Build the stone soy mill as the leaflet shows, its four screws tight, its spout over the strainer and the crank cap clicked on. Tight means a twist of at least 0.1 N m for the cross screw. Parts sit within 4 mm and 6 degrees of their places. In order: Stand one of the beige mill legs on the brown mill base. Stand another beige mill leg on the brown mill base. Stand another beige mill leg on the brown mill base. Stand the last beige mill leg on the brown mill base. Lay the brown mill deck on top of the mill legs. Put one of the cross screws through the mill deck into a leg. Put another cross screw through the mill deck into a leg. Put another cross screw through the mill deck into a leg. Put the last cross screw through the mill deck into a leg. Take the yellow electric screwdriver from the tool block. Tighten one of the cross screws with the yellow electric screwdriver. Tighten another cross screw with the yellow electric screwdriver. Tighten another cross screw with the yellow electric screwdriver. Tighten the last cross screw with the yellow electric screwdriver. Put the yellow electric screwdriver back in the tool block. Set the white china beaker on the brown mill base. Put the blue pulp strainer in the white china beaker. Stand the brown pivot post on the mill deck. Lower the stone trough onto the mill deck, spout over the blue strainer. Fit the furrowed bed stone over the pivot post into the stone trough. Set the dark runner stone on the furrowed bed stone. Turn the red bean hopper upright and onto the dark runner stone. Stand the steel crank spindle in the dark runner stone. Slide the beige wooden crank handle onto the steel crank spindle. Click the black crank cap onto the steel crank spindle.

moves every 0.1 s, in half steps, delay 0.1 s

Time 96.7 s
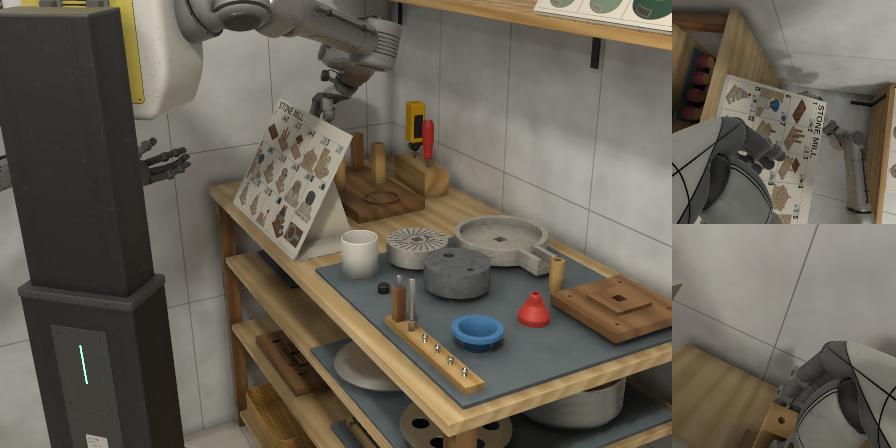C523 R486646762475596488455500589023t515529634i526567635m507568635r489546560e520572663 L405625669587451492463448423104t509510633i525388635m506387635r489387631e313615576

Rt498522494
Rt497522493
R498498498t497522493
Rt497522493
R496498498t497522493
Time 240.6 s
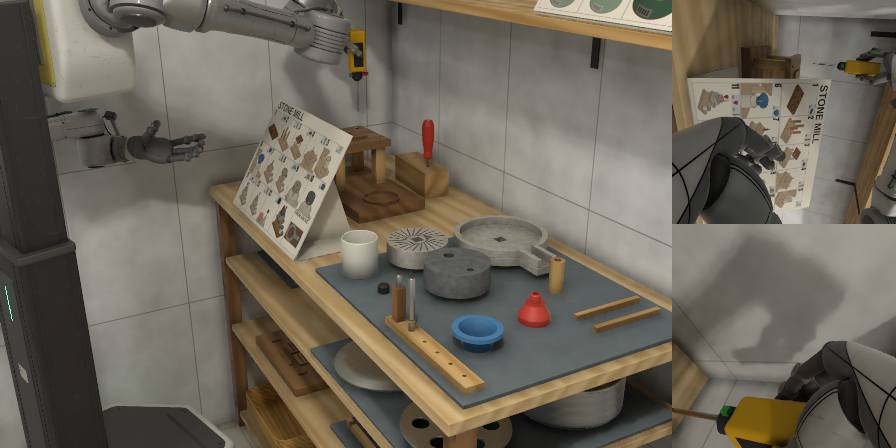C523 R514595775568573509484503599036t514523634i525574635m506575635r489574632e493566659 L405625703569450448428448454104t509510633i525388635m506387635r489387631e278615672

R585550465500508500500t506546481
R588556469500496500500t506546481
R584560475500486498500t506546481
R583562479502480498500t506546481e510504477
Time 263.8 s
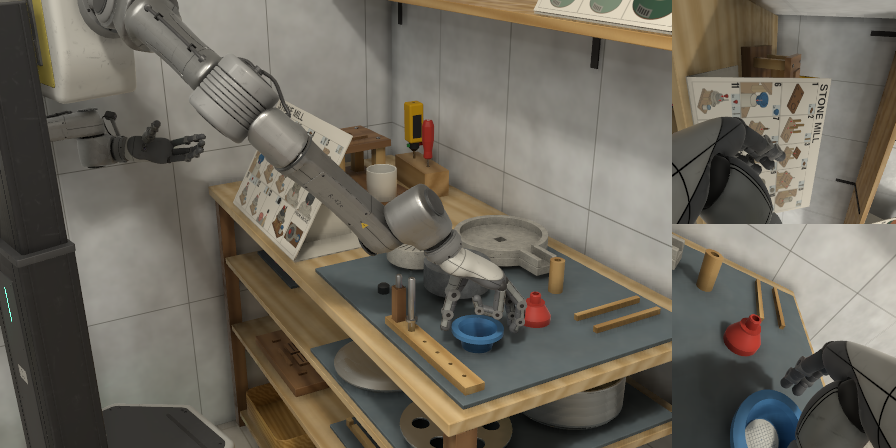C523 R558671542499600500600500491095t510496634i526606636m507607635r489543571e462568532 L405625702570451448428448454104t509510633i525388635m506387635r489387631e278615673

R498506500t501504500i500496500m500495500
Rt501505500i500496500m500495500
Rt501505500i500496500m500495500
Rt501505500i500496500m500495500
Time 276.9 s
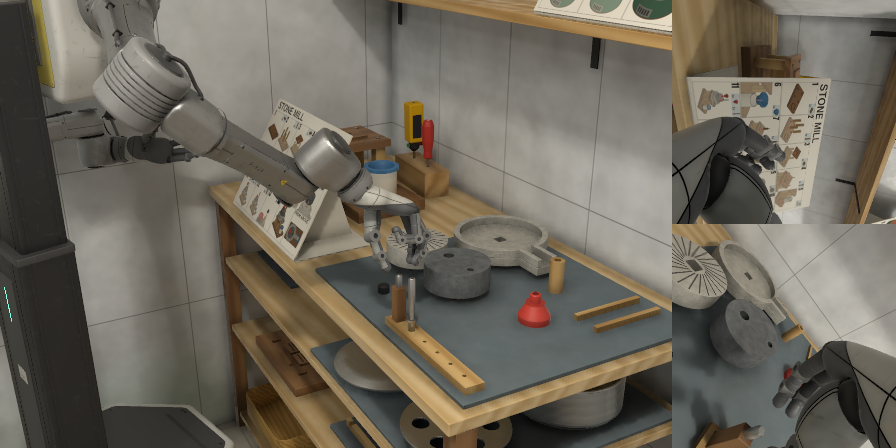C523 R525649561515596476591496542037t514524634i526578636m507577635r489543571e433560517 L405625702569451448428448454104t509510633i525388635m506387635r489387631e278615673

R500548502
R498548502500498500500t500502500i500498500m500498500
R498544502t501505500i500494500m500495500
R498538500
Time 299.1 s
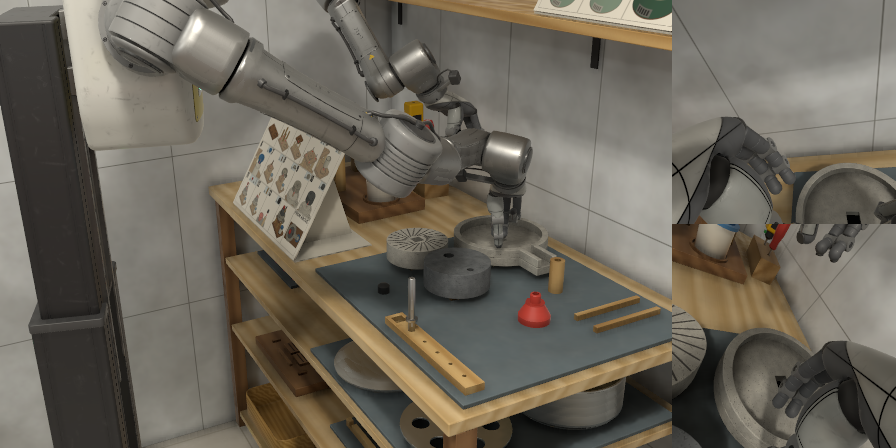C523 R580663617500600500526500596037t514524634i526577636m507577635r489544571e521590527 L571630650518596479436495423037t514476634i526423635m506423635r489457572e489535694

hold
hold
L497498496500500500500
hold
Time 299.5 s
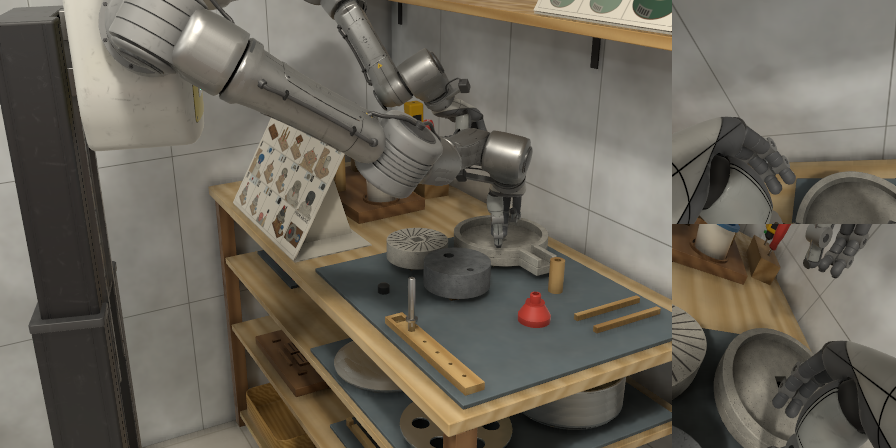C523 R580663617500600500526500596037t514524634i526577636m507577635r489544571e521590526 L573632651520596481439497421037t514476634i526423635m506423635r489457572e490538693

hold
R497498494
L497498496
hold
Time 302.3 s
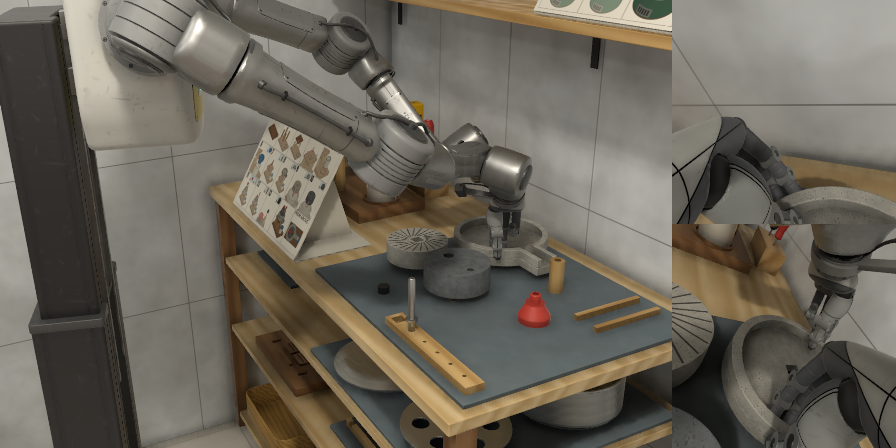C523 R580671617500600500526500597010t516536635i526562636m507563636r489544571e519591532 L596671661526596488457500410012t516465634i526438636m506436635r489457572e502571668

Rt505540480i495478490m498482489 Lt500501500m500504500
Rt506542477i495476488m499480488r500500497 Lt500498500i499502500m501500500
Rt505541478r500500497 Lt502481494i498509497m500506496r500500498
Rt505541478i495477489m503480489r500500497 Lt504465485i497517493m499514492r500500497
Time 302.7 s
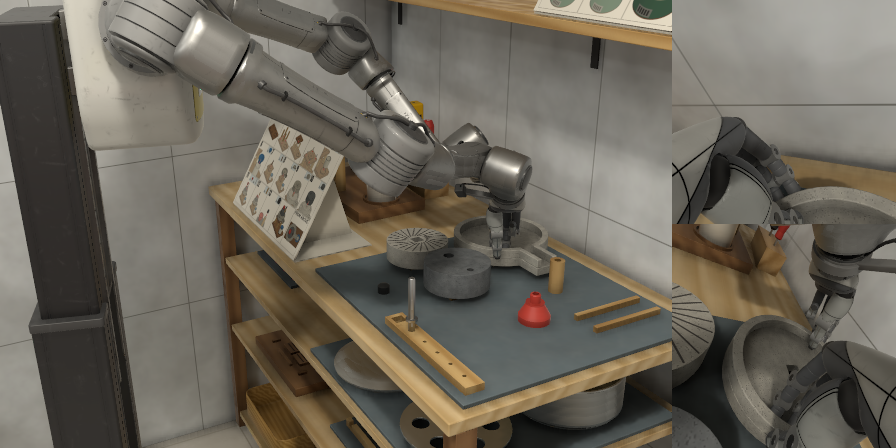C523 R580671617500600500526500597006t517538634i525561635m502562634r489544567e519591532 L596671660526596488457500410010t516464634i526438635m507438635r489457571e502571668

Rt505541478r500500497 L497498496500500498500t506457476i496523489m498520488r500500497
Rt505541478i496476489r500501497 Lt506458477r500500497
Rt504541478r500501497 Lt505459478r500500497
Rt504541478r500501497 Lt505459478i500523490m498520489r500500497
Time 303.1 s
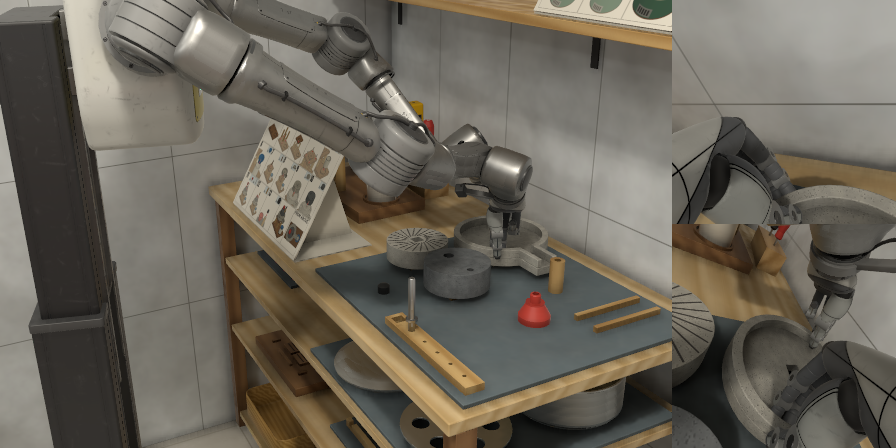C523 R580671617500600500526500597006t517539633i525561636m508562634r489544564e519591532 L596671660527596487457500410006t517461633i520439635m508439634r489457568e502571668

Rt504541478r500501497 Lt505459478r500499497
Rt504541478 Lt505459478r500499497
Rt504541478r500501499 Lt505459477i493521490m500519489r500499497
R497494494t504541478r500501499 L497494496t505459477r500499497
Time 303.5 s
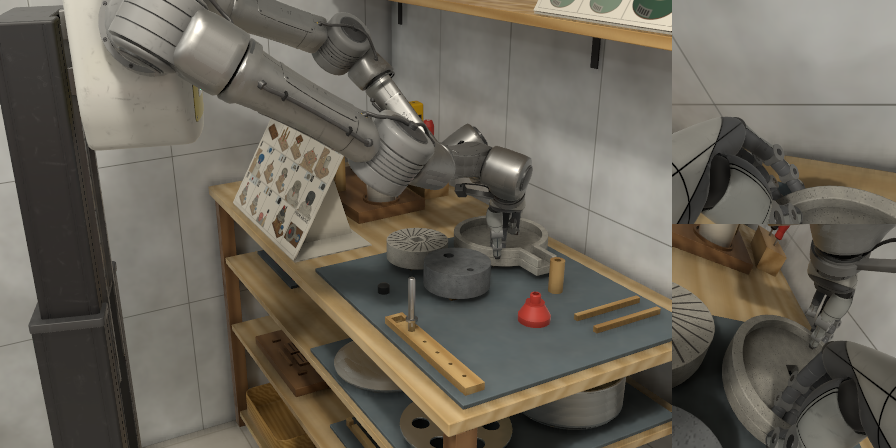C523 R580671617500600500526500597006t517539634i524561636m508562634r489545561e519591532 L596671660527595487457500410006t517462634i531440635m505440634r489456564e502571668

R495488495t504541478 L497488496t505458477
R495474493t504540478 L497474496500500500500t505459477r500499498
R496456490502498498500t504541478 L495456493t505458477r500499499
R495434485502496498500t504541478 L490434488502496500500t505458477r500498499
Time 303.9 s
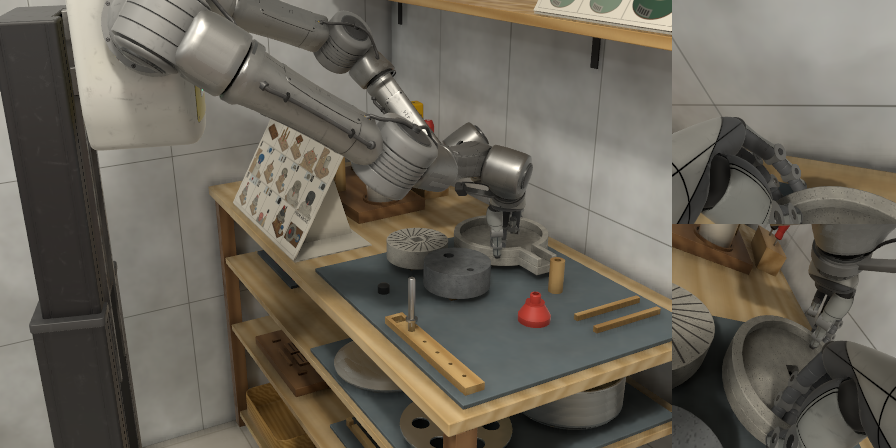C523 R580669616500600499526501597006t517539634i524561636m508562635r489546560e519592529 L596669660526596487457499409006t516462634i533440635m505440634r489455561e502570669

R490412475500494500500t504541477 L480412479502494500500t506458477i488521489e511446518
R486406466500494500500t504541477 L475408472500494498500t506458477i488522489e511442518
R485410460500492500500t504541477 L474412466500494498500t506458477e510446512
R482418454500492500500t504541478 L473420460500494500500t506458477e506454509
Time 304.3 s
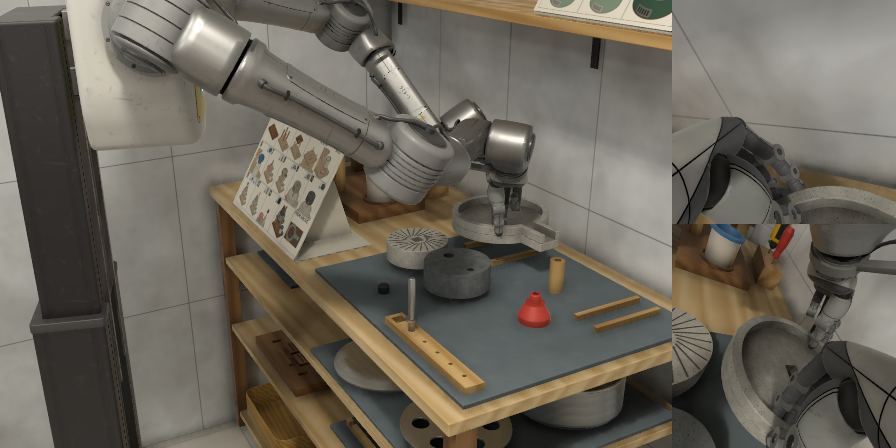C523 R579654611501600500522500598006t517539634i524561636m509562635r489546560e523589517 L592654655528595489461500408006t517462634i530439635m505440634r489453560e502560674

R480420453500494500500t504540478 L473420458500494500500t506458477i491524488e511456502
R478422453500496502500t504540478 L470422456500494502500t506458477e508458501
R477424449500496502500t504540478 L470422454500494500500t506458477e508456499
R475426447500496500500t504541478 L470424452t506458477e508456497
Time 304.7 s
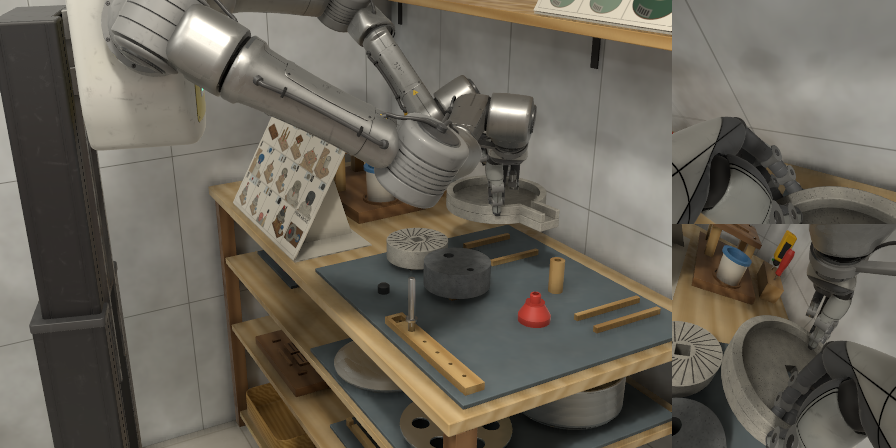C523 R575640602501600500518500598006t517539634i524561636m509562635r489546560e526585503 L587640647528596490465500406007t517462634i526439635m505440634r489453560e503550677

R473426448t503540478 L469426450t506458477
R473426448t503540478 L471426450t506458477
R471428446t503540478 L473428448t506458477
R472428444t503540478 L477428445t506458477e513460482
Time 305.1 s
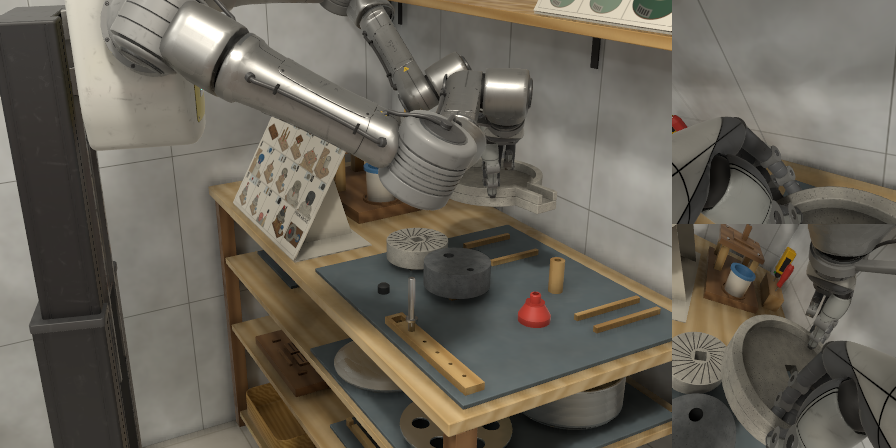C523 R570627591501600500517500599006t517539634i524561636m509562635r489546560e527581490 L581627637528595490466501406007t516462634i526439635m505440634r489453560e503542677

R472430444500504500500t503540478 L480428444500504500500t506458477e515458481
R474428443500506500500t503540478e501480471 L484428442500506500500t506458477e514466477
R474430443498508502500t503540478e495468448 L486430441500508500500t506458477m500518490e514468475
R474432443500510502500t503540478e497460444 L490432441498508500500t506458477e515468471
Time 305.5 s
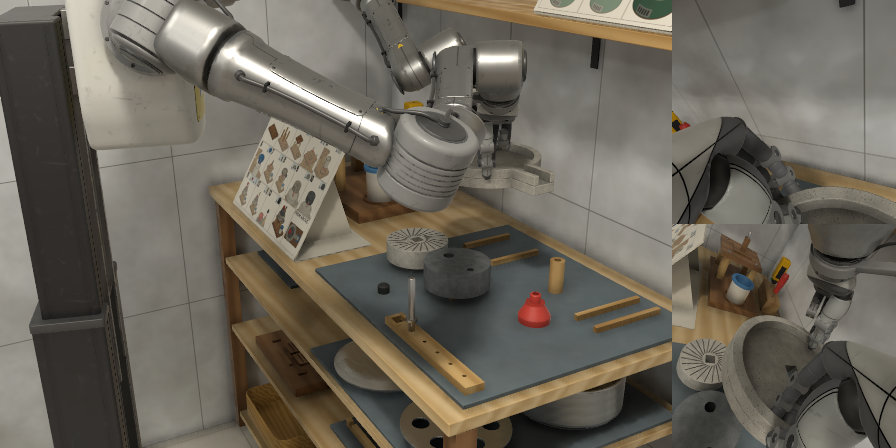C523 R565612579501600500520500598006t517539633i524561636m509562635r489546560e525575474 L578613623528595489462501407007t516462634i526439635m505440634r489453560e506533673

R480430444500510500500t503540478e495460448 L494430442498510500500t505458477e517466471
R484436452500508500500t503540478e493468461 L496436450500508500500t505458477e513470471
R486446464t503540478e497470472 L496444462500506500500t505458477e510474476
R488462478498502500500t503540478i496477488e499478484 L494460477t505458477e507482483
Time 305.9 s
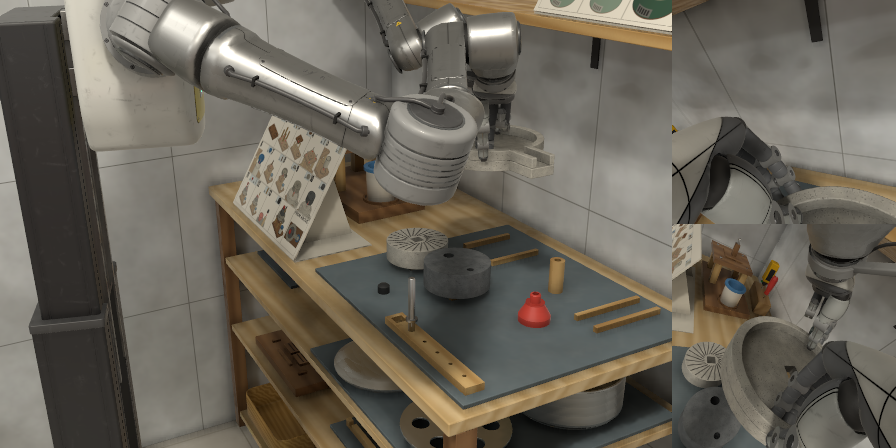C523 R562601569501600501526499597006t517539633i524561636m509562635r489546560e523568464 L577602612527595488457500410007t516462634i526439635m506440635r489453560e508526668

Rt503540478e503488495 L495476493t505458477e505494491
Rt503540478i496478489 Lt505458477e501496496
Rt503541478i493480491 Lt505458477
Rt503540478 Lt505458477
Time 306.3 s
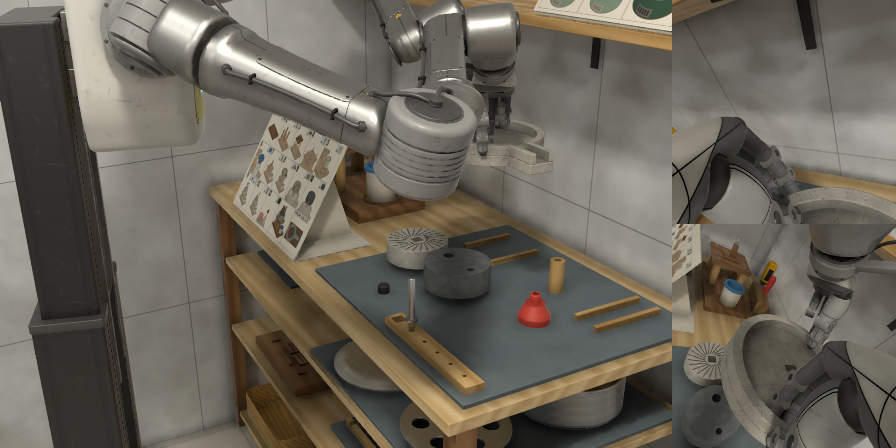C523 R562600568501600500526500596006t517539634i523561636m509562635r489546560e523567463 L577600611527596487457500410007t516462634i526439635m506440635r489453560e509525667

Rt503540478i498476488 Lt505458477 B500501503
Rt503540478i499475487 Lt505458477 B500503511
Rt503540478i499475488 Lt505458477 B500507523
R495490505t502540478i497477489 Lt505458477 B500512536
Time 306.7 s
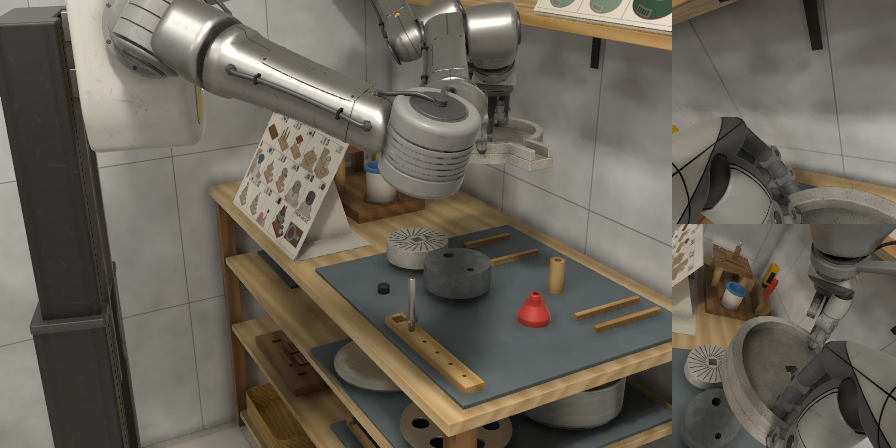C523 R561600571501600500524500597006t517538634i525560635m509561635r489546560e524567465 L576600615527596488459500409007t516462634i526439635m506440635r489453560e507525669

Rt503541478i496479490 Lt505458477 B499516548
Rt503541478m497480488 Lt505458477 B499519558
Rt502541478 Lt505458477 B499521566
Rt502540478i499476488 Lt505458477 B498523572
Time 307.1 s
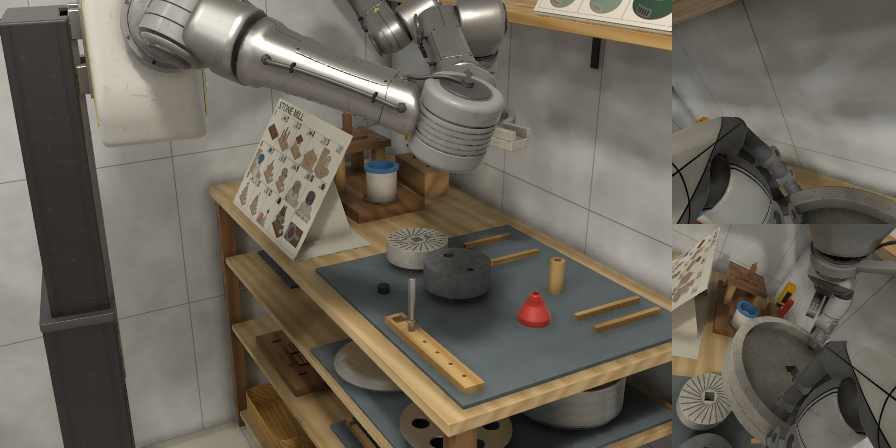C523 R557600600500600500509500600007t517538634i521561635m506562635r489546560e534567487 L565600646529595492473500404007t516462634i526439635m506440635r489453560e491525687

Rt502540478i500475488m500481489 Lt505458477 B498525577
Rt502540478 Lt505458477 B498526580
Rt501540478i497478490 L492490501t505458477 B498525580
Rt501541478m495479488 Lt505458477 B498525577
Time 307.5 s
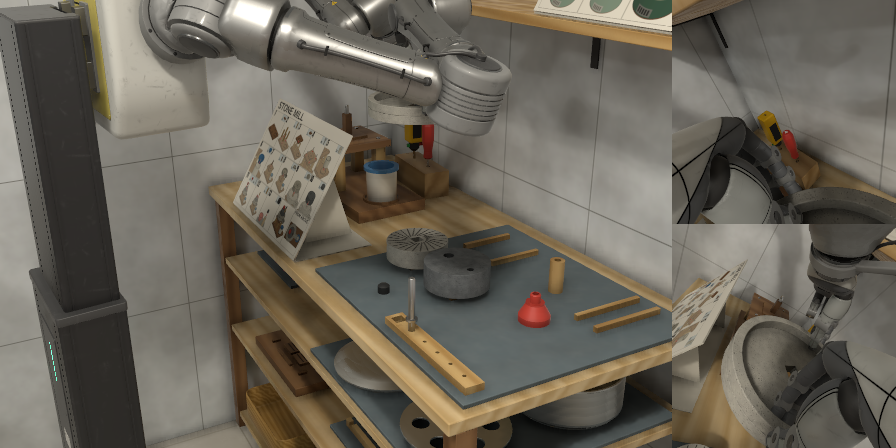C523 R542600642500600500487500599006t517538634i525560635m511561634r489546560e545567525 L539600688530595498495500400007t516462634i526439635m506440635r489453560e459525711

Rt502541478i496479491 Lt504458477 B498524573
Rt502540478i496480491 Lt504458477 B498521566
Rt502541478i495481491m497480488 Lt504458477 B499518558
Rt502541478i493483493m498480489 Lt504458477 B500515547
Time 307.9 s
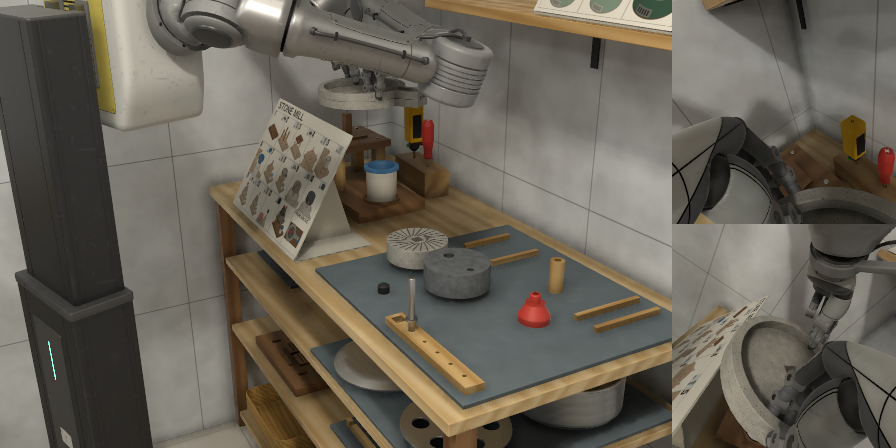C523 R519600677501600500467500595006t517538634i530560636m507561635r489546560e547567564 L507600721530595504515500401007t516462634i526439635m506440635r489453560e423525727

Rt502541478 Lt504458477 B500512536
Rt502541478i494482492 Lt504458477 B499507523
Rt502540478i494480490 Lt504458477 B500503510
Rt502540478 Lt504458477
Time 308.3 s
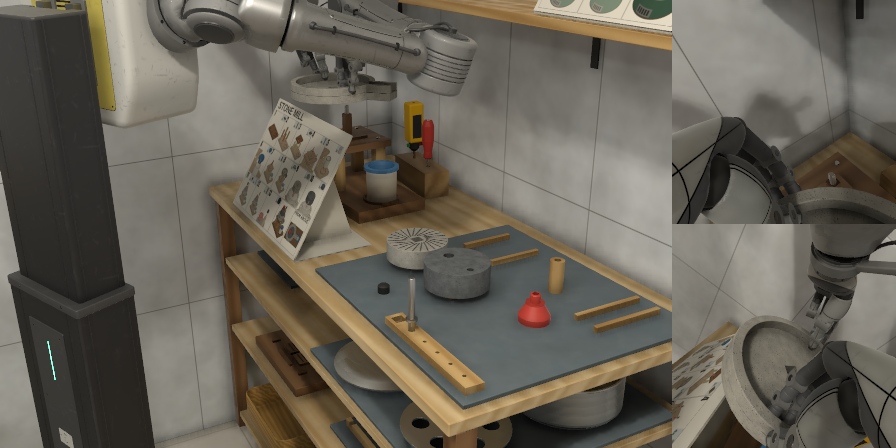C523 R507600690501600500458500591006t517538634i527561636m507561635r489546560e545567585 L491600734529595507525500403007t516462634i526439635m506440635r489453560e403525733

Rt502540478i494480491 Lt504458477
Rt502541478i497477489 Lt504458477
Rt502541478i498476489m499480489 Lt504458477
Rt501541478i498477489 Lt504458477
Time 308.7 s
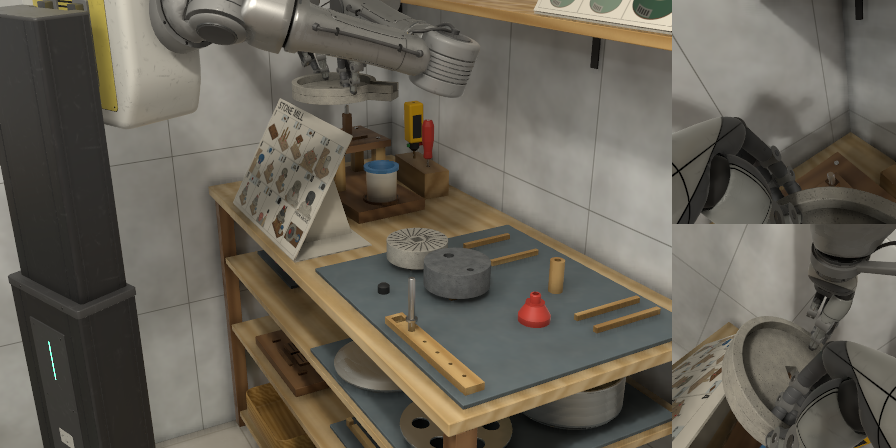C523 R508600689500600501458500591006t517538634i524561636m507561635r489546560e545567585 L492600733529595507524500403007t516462634i526439635m506440635r489453560e403525733

Rt501541478i496479490m499481489 Lt504458477
Rt501541478i496480491 Lt504458477
Rt501541478 Lt504458477
Rt501541478i494482492m498480489 Lt504458477
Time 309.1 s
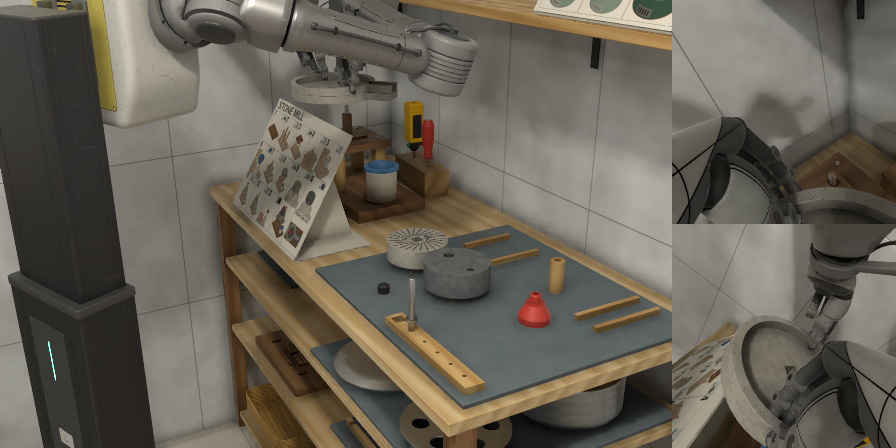C523 R508600690501600501459500591006t517538634i531560636m508561635r489546560e545567585 L492600733529595507524500403007t516462634i526439635m506440635r489453560e403525733

Rt501541478i492484493m497480488 Lt504458477
R497488505500502500500t501541478 L499490506500502500500t504458477
R500484523500508500500t501540478i494480490 L508486526500508500500t504458477
R499478541501514498500t501540478i494480491 L519480548501514498500t503458477
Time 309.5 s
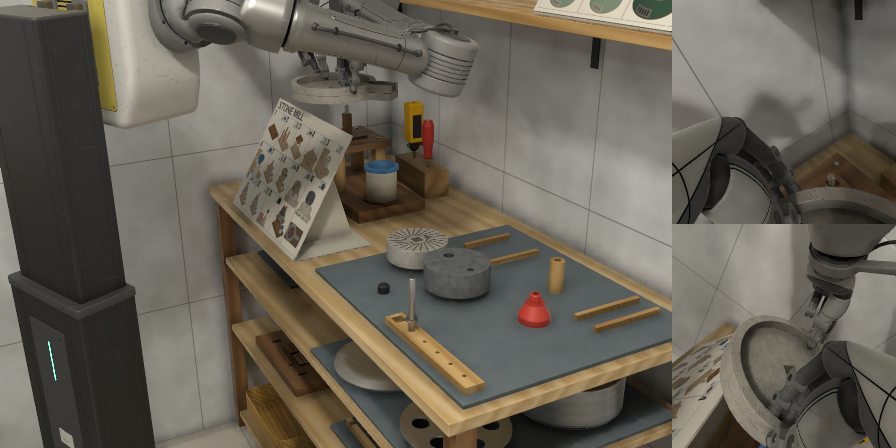C523 R509599692500600501461499592007t517538634i525561636m508562635r489546560e544567587 L493600735529596507522500402007t516462634i526439635m506440635r489453560e403525733

R492474553501520498500t501540478i496478490 L524474562501520498500t503458477
R485472558501526498500t501541478i499475488 L524470567501526498500t503458477e483494506
R475470559501530498500t501541478i496480491 L522468570501532498500t503459478e480492507
R468474560501534498500t501541478i497478489 L520470569499534497500t503459478e480496507
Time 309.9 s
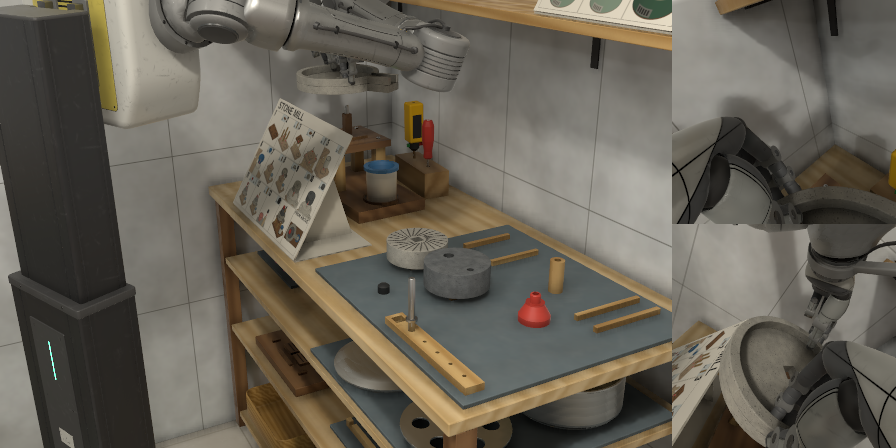C523 R508596702501600501475500597006t517538634i524560635m508561635r489546560e542567595 L499597748529596503508501400007t516462634i526439635m506440635r489453560e400524734

R463480564502536497500t501541478i495481491 L520478569500536496500t503459478e484506507
R464492567502536497500t501542478i493486494 L520488569502536497500t503458477e490514506
R468506567502534497500t502542478i494484493 L523504569502536497500t503459478e505526503
R477520563501532498500t501541478i496479491 L527520562502532497500t503459478e517532498
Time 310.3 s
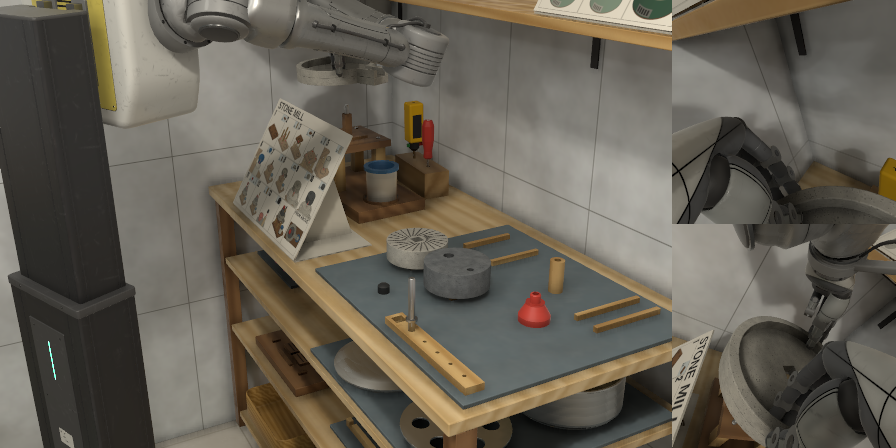C523 R501595717502600501500499600007t516538634i526560636m508561635r489546560e535568610 L504595763530595495482501402007t516462634i526439635m506440635r489453560e396524735

R487534557501528498500t501541478i495481491 L533532551502528497500t503458477e532540493
R499542546501522498500t501541478i494483492 L537538540502524497500t503458477e542544487
R506548534501516498500t502542478i492486494 L536546530502518497500t503458477
R510548522503512499500t502541478i494482492 L529544517501512498500t503459478
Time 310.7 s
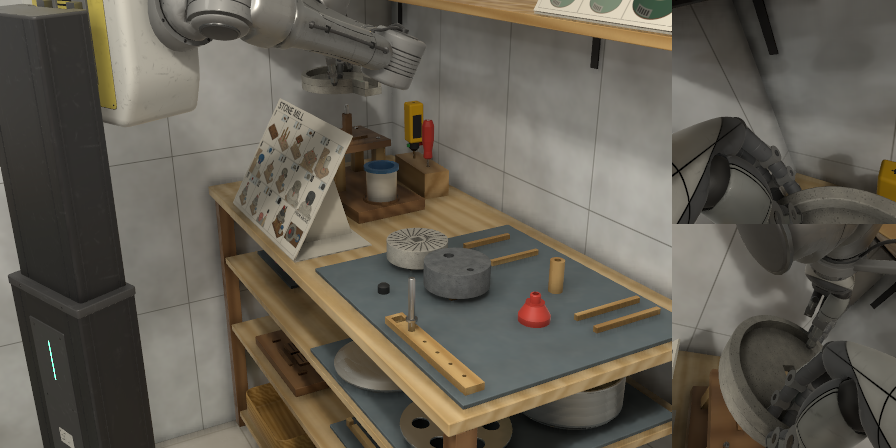C523 R500606730503600500520500598006t517538634i528560636m508561635r489546560e525573623 L512606775529595489462501407007t516462634i526439635m506440635r489453560e402533734

R508542509t502541478 L517538507501506498500t503459478
R504526500501502498500t502541478 L507524500t503459478
R499506495t502541478 Lt503458477
Rt502541478 L497492494t503458477
